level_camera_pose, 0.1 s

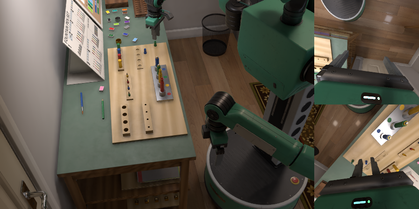R -44 1062 1454, 1 100 0, -46 0 -89, 24. L 157 986 703, 0 100 0, 13 0 -99, 110. Base. Camera 1230, -3 73 68, 100 4 0
R489766613501600500454500411024 L539746426500600500513500401110 B500500500

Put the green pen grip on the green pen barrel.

R488772626500600500470500405024
